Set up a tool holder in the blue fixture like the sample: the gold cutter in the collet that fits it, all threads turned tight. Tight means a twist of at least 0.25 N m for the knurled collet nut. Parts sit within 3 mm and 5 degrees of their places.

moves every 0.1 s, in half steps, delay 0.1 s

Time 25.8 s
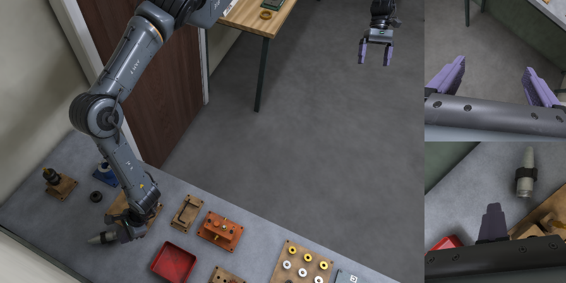C556 R418775332455585472448500585000e431643366 L655728493491567426401488501094e599648579

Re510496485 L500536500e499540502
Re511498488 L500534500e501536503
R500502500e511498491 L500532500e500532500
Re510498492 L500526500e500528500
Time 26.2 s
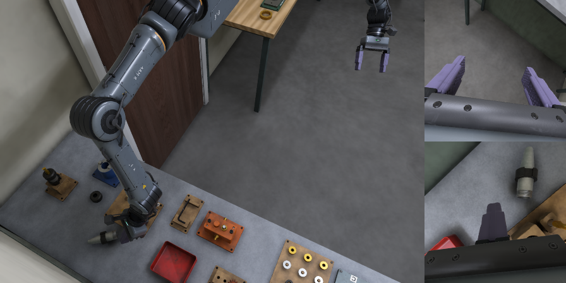C556 R418775332455585472448500585000e433642363 L655736493491567426401488501094e599657579

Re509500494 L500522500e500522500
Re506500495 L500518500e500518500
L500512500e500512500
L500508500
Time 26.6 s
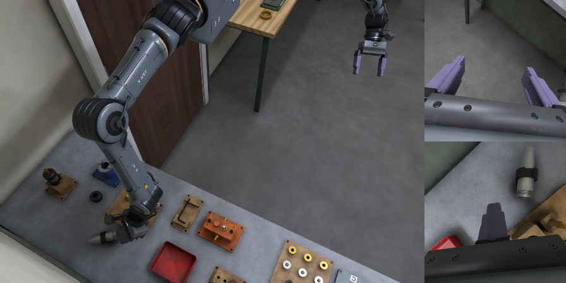C556 R418775332454585472448500585000e435642362 L655741493491567426401488501094e599662579

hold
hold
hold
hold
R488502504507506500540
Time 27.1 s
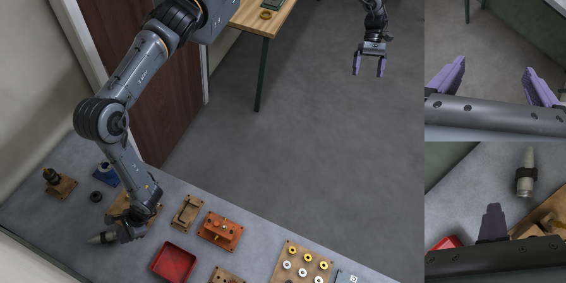C556 R418775332455585472448500585000e435642361 L655742493491567426401488501094e599663579

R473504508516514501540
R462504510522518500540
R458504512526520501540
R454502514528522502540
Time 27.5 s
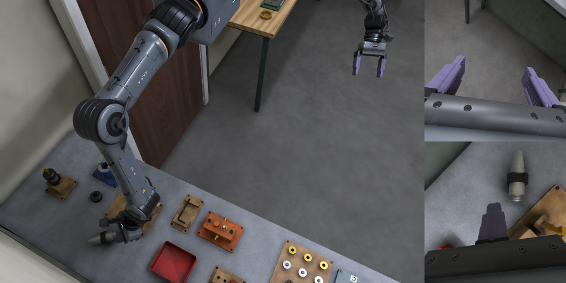C556 R413775334452587485456491589000e435643362 L655742493491567426401488501094e599663579

R458502515526522501540
R468502512522518500530
R475502507514514500500
R487502505507506500500
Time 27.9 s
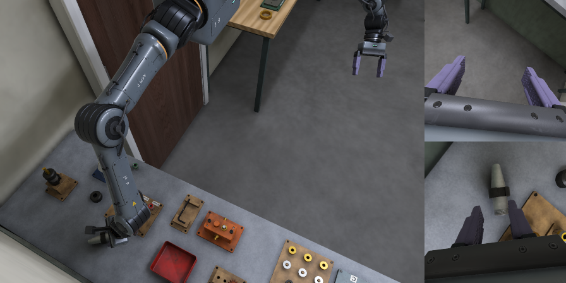C556 R404776336451587510470473592049e433649363 L655742493491567426401488501094e599663579

hold
R500500500
hold
R500504500500502500492
